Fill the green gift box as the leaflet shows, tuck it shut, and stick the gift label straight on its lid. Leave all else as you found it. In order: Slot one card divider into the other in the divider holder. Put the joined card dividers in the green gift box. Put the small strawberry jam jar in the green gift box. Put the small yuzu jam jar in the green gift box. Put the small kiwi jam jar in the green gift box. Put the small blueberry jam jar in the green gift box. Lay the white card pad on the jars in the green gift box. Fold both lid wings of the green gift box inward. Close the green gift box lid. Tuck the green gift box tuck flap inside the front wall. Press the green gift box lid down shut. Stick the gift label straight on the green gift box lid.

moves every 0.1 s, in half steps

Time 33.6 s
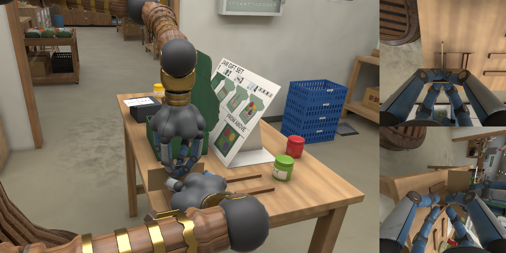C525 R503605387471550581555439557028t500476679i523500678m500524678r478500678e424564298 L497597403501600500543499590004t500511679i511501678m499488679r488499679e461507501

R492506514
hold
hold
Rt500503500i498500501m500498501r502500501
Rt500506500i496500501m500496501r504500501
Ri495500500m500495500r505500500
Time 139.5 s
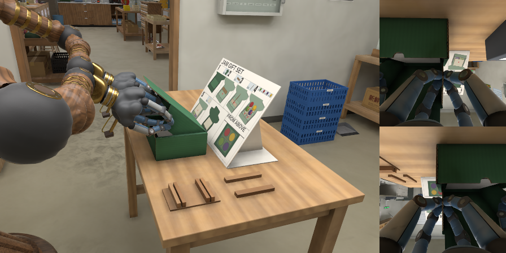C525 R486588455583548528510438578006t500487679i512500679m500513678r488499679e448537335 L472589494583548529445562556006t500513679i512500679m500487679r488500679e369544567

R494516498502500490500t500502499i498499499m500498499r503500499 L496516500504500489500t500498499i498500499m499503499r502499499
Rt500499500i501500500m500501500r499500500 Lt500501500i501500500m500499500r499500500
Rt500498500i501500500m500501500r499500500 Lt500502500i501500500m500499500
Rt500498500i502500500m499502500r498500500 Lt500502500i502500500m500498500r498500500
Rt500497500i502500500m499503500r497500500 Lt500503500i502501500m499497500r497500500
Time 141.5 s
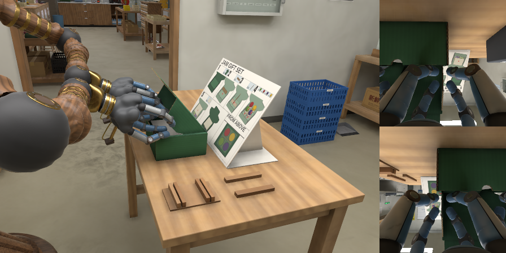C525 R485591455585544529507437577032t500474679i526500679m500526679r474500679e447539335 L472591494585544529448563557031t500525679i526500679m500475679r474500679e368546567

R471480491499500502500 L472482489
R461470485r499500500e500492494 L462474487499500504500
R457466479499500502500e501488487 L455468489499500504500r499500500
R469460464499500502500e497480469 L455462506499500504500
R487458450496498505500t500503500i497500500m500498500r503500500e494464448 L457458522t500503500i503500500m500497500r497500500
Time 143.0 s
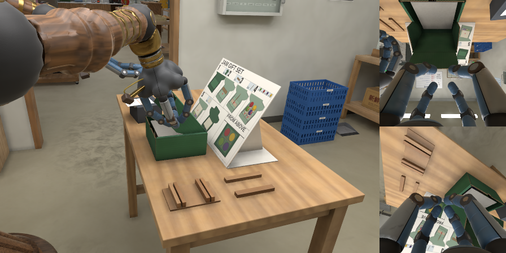C525 R494576435527595518487485598014t500483677i516500678m500517677r484500678e450507321 L464545476585544529448564557045t500532679i532500679m500468679r468500679e389533557

R549488506471462532500t500502499i496500498m500496498r503500498 L505484491e512492492
R556484517473458526500t500503499i495500498m500494498r505500498 L499494497
R562480533480454518500t500500501i502500502m500501502r497500502
R569480550488450510500t500499501i501500501m500502501r499500501 L497498503
R566490568492448503500t500498501i505500502m500503502r496500502
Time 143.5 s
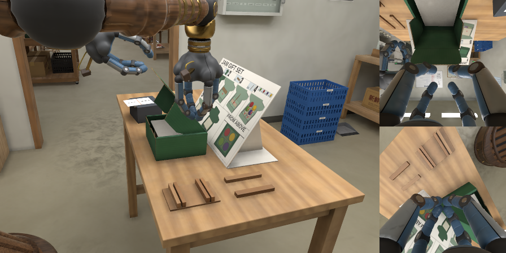C525 R511572442500600503449498586011t500484678i514500678m500515678r486500678e460499348 L466543475586543529449564557045t500532679i532500679m500468679r468500679e391531555

R555504581496452500500i503500501e516498626
R536522589497460497500e508508623
R522536594500468496500e500522618
R513546595500472496500t500500501e493530619
R511548594500472494500e486526619
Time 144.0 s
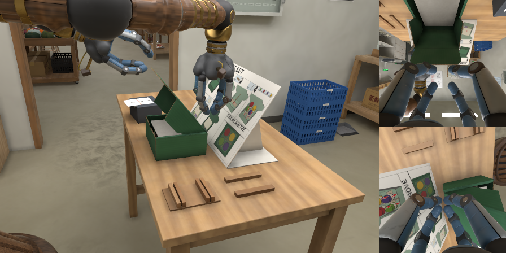C525 R521579467498600500421498561014t500484678i517500679m500517678r484500678e461501381 L465543475586543529449564557045t500532679i532500679m500468679r468500679e391531556

R509546589500474494500
R508540580501478496500
R505532560501484496500
R503522537500488496500
R500510517
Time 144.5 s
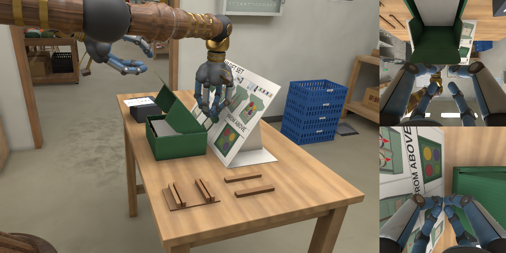C525 R523589486498600500411499545013t500484679i517500679m500517678r484500678e454507408 L465543475586543529449564557045t500532679i532500679m500468679r468500679e391531556

hold
hold
hold
hold
hold
R497498497 L499500497
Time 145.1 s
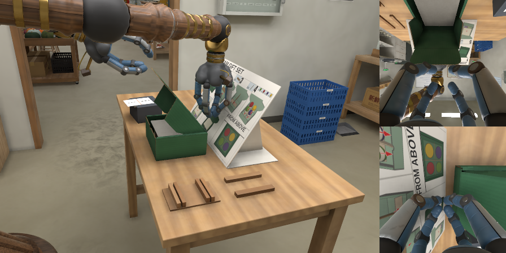C525 R523590487500600500410500544013t500484679i517500679m500517678r484500678e454507408 L465543475586543529449564557045t500532679i532500679m500468679r468500679e391531556

hold
hold
R497498497
hold
R495506496 L503502499
R493518495 L508512501501500498500
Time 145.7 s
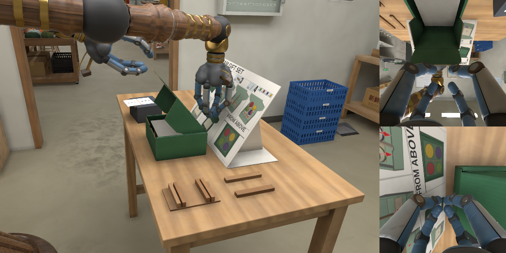C525 R523590487500600500410500544013t500484679i517500679m500517678r484500678e454507408 L466543475586543529449564557045t500532679i532500679m500468679r468500679e391532556

R491530495 L515522506
R490540494 L524530509
R486536492 L527534508
R484520492501500498500e502510490 L525532507
R486508492e502502494 L521528506
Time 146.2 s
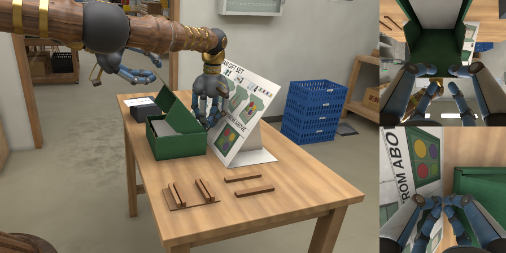C525 R521599486500600500410500545013t500484679i517500679m500517678r484500678e455512405 L472551477586542529449564557045t500532679i532500679m500468679r468500679e388535557

L518522505
L512514502
Rm501501501 L504504501500502500500
Ri501501501
Rm502502502 L497498497
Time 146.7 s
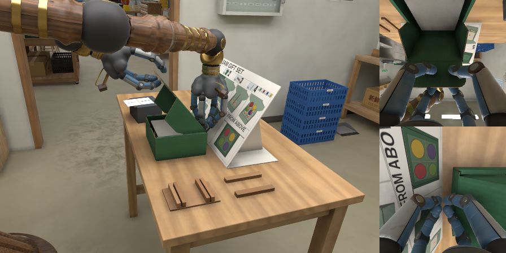C525 R520600485500600500410500544013t500484679i516499678m499516678r484500678e455511404 L476555479586542529449564558045t500532679i532500679m500468679r468500679e386536558

Rm502502501 Lt500495500i495500500m500505500r505500500
hold
Ri501502500 Lt500495500i495500500m500505500r505500500
Lt500495500i494500500m500505500r505500500
Lt500495500i495500500m500505500r505500500
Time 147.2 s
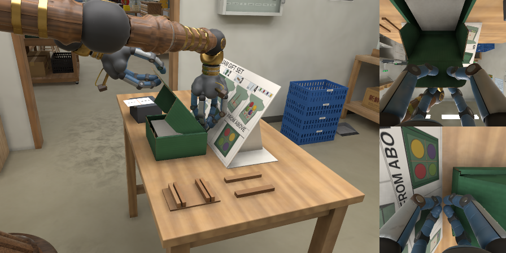C525 R520600485500600500410500544013t500484679i516499679m499516679r484500678e455511404 L476555479586542528450564558034t500526679i527500679m500473679r473500679e386536558

Rm503502500 Lt500495500i494500500m500505500r505500500
Lt500495500i494500500m500505500r505500500
Lt500495500i494500500m500505500r505500500
Ri501502500 Lt500494500i494500500m500505500r506500500
Rm502502501 Lt500494500i493500500m500506500r506500500
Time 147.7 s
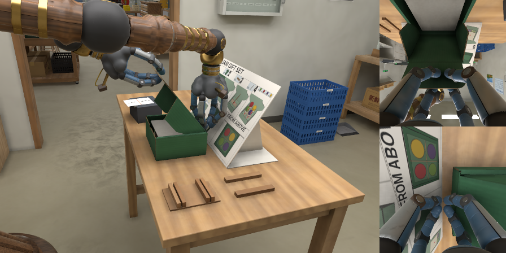C525 R520600485500600500410500545013t500484679i517500679m500516678r484500678e455511404 L476555479586542528450564558018t500518679i519500680m500480679r481500679e386536558

Lt500494499i493500499m500506499r506500499
Rm502503502 Lt500494500i498500499m500506500r502500500
Lt500498498i494500496m500504497r505500497
Lt500496497i490499495m500509495r510500495
Ri502501501 Lt500495495i490499494m501510493r512501493
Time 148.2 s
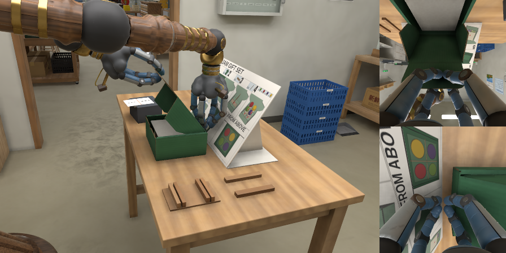C525 R520600485500600500410500545014t500484679i517501678m500517679r484500678e455511404 L476555479586542528450564558010t500514679i514501679m500484679r484500679e386536558

Rm502502501 Lt500495497i491498496m501509495
Lr509501495
hold
hold
Li492497495r509502495
hold
Ri501500501
Rm501501500
hold
hold
L496496499i492496496
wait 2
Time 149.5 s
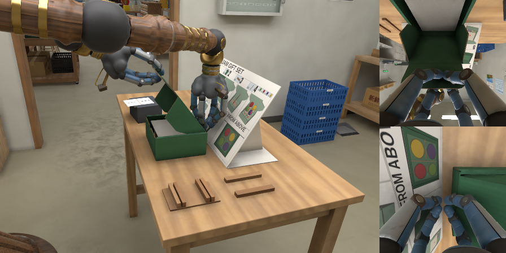C525 R520600485500600500410500545013t500484679i517500679m500516679r484500678e455511404 L476555479586543528449564558008t500513678i514501679m500485678r485499679e386536558

Rm501502501 L493500497503500493500e500498500
L489504496505498487500
L487508495506498483500
Ri500500499 L487512495506500479500i492495496m502509495r509503495
L487516495507500477500
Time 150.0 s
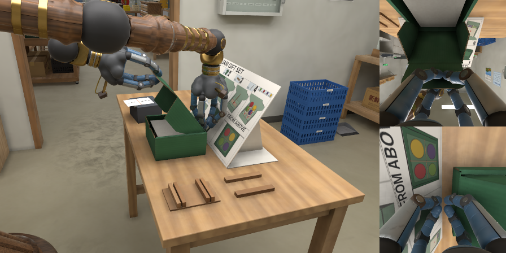C525 R520600485500600500410500545014t500484679i517500679m500517679r484500678e455511404 L474557478590531530457567560008t500512678i514501679m499485678r485499679e386537558

L489518496508500479500e500508496
L491518496508500479500e502504494
L493520497507498477500
L493526497507498475500
L493530497507500475500t499497499r510504495e487538489
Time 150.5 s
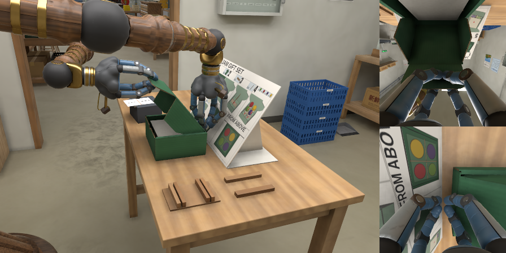C525 R520600485500600500410500545014t500484679i517500678m500517679r484500678e455512404 L471561477594509532472571565008t500512677i513500678m499485678r485499679e386540556

L494532498507500475500m503509495e473556487
L496534499510500474500e467562485
L498530499509500476500t499498499e465558486
L503526499506500479500e465556486
Rm500501500 L506522500506500479500e466552487
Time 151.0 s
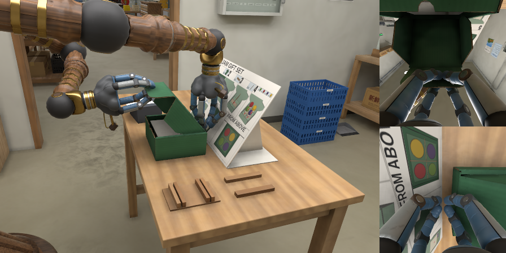C525 R520600485500600500410500545014t500484679i517500678m501517679r484500678e455512404 L470568477594485531488570570006t500512678i512499678m500486678r486500678e377556552

L508522501507500481500e466546487
L508520501505500487500e472536489
Ri500500501 L507520503503500493500e479526492
L509518504501500496500e490516494
Rm500501501 L512518502
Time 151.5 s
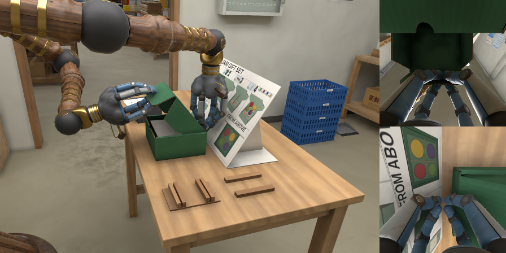C525 R520600485500600500410500545014t500484679i517500679m500517679r484500678e455512404 L472573477591472531496568573007t500512678i513499678m500486677r487500678e371565549

L512514502503500499500t499496498m503507497
L509512504
hold
Lt500495497i491500495m501507496r508501496
hold
hold
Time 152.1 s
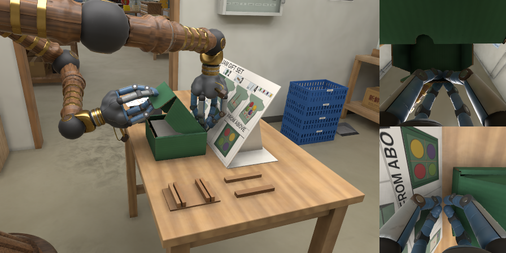C525 R520600485500600500410500545014t500484679i517500679m500517679r484500678e455512404 L473575478591470530497567574008t500513678i513500678m498486678r486498678e371565548

Rt500495499i505500499m501507500r494500500 L504504501499500504500t500497498i494500496m502505497r506502496
Ri507500499m501508500 L504506501t500506499i504500498m502496499r497502498
Rm501509501r495500501 L506508502498500506500t500514501i514499500m502487501r487502500
Ri507500502r498500501 L507510503t500516501i518499501m503484502r485502501
Ri506501502m501508502 L506510502499500504500t500513501i516499502m503484502r484503502
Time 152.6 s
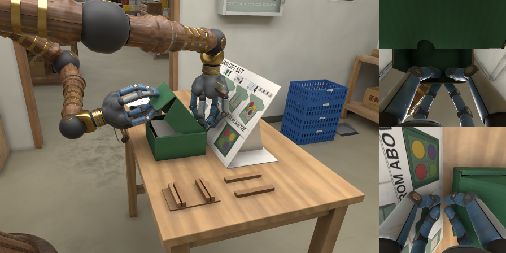C525 R520599485500600500411500545021t500479678i520499677m499520677r478500679e455511404 L474577478591473530496568573030t500525679i523500678m498476678r476498678e371566548

Ri506501503 L504510501498500506500t500506500i508500501m503489501r489503501
Rt500500501m502508503 L503510503m503493501r493503501
L506510502500500504500m504496500
Ri505502502 L506510502500500504500m504499500r499504500
Rm502507503 L506510502498500506500m504501500r501504500
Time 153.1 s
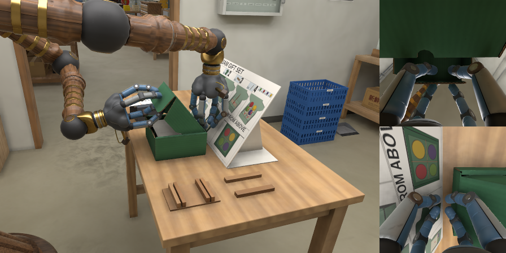C525 R520599485500600500411500545024t500479679i522499678m499522678r478500679e455511405 L476579479592476530494568573048t500531679i531500679m499463679r464499679e370566548

Ri505502502 L502508501496500511500m504503500r502504500
R494500500m502506503 L498506499495500518500m504505500r504504500
R496488500 L496504499493500525500m504506499r505503499
R494472500 L498504499491500529500m503506499r506502499e495492513
R481452495i501501501m502503502 L498504499490500531500m502506498
